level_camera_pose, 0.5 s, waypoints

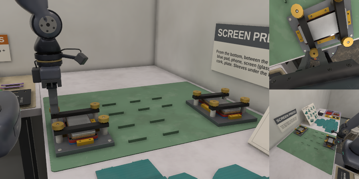R -221 253 615, 0 100 0, 33 0 -94, 25. Base. Camera 320, 0 31 95, 100 -1 0
R445563404500600500533500406025 B500500500

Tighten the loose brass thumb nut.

R445564404500600500425500433023
